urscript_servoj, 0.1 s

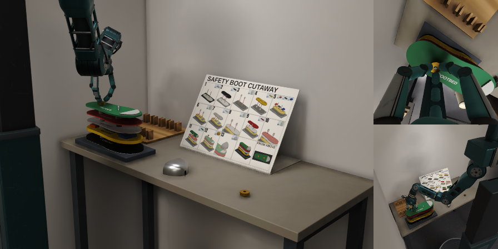R joints -52 23 85 30 -82 131, 326 402 248, 0 -1 -100, 24 -97 1, 15, tips 0 -16 152, 14 8 153, -13 7 153. Torso joints 838. Base. Camera -418 -1321 662, 53 80 -27, 84 -55 0
servoj([-0.9052, 0.4041, 1.4789, 0.5314, -1.4353, 2.2879])
rq_move(229)
set_thumb([0.000, -0.016, 0.152])
set_index([0.014, 0.008, 0.153])
set_middle([-0.013, 0.007, 0.153])
set_torso([0.838])
set_base([0.000, 0.000, 0.0000])

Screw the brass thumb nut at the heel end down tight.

servoj([-0.8728, 0.5079, 1.3031, 0.6990, -1.6798, 1.8169])
rq_move(228)
set_index([0.013, 0.008, 0.152])
set_middle([-0.014, 0.007, 0.152])
set_base([0.000, 0.000, 0.0001])
